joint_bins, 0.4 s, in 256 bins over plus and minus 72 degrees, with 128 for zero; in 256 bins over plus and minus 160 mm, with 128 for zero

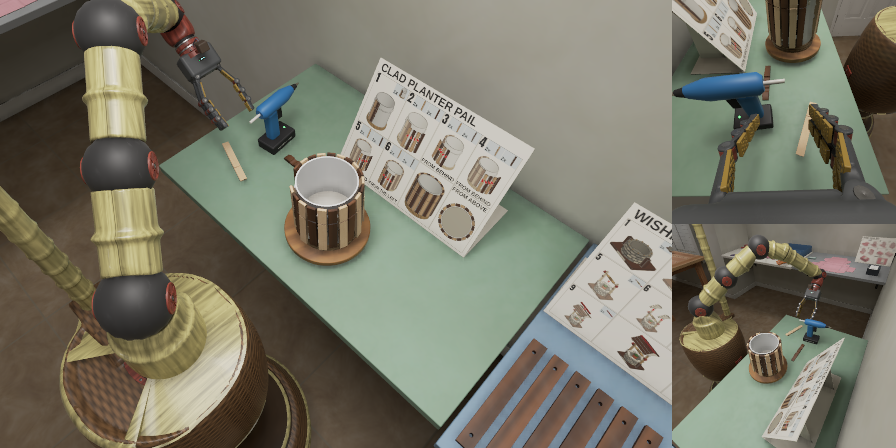R joints -50 52 -4 77 -29 94 -33, 511 359 121, 1 -74 -67, -100 -1 0, 80. Torso joints 124. Base. Camera 23 -472 1001, 40 38 -83, 69 -72 0

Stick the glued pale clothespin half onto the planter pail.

129 149 124 100 111 147 113 155 128 128 128 128
